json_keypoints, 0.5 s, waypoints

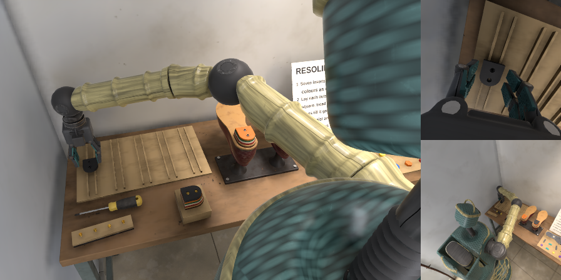R 833 261 59, 0 -1 -100, -12 -99 1, 60. Base. Camera 2 204 822, 66 -32 -67, -41 -91 3
{"arm": {"points": [833.3, 261.8, 179.4, 838.1, 300.2, 59.0, 828.6, 221.0, 59.8]}, "base": [0.0, 0.0, 0.000]}

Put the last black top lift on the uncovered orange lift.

{"arm": {"points": [827.5, 260.5, 150.0, 832.0, 299.0, 29.6, 823.2, 219.7, 30.4]}, "base": [0.2, 0.1, 0.000]}
